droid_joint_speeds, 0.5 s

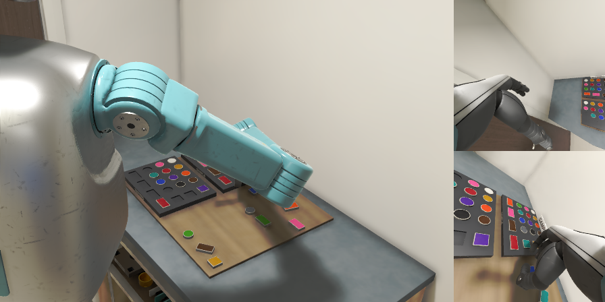R joints 23 53 -38 91 35 -47 31, 490 -375 54, 1 -3 -100, 100 1 1, 17, tips 17 24 106, 17 69 107, 6 43 74. L joints 117 1 -59 70 66 -113 60, 473 -8 598, 0 0 -100, -100 0 0, 96, tips 15 12 123, 21 -106 124, 4 -106 125. Torso joints 437. Base. Camera -668 -440 830, 86 7 -51, 10 -99 3

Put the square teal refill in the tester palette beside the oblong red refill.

[0.02, 0.22, -0.10, -0.50, 0.93, 0.48, -0.93, 0.82, 0.000, 0.000, 0.000, 0.000, 0.000, 0.000, 0.000, 0.000, 0.000, 0.00, 0.00, 0.00, 0.00, 0.00, 0.00, 0.00, 0.00, 0.000, 0.000, 0.000, 0.000, 0.000, 0.000, 0.000, 0.000, 0.000, 0.000, 0.000, 0.000, 0.000]
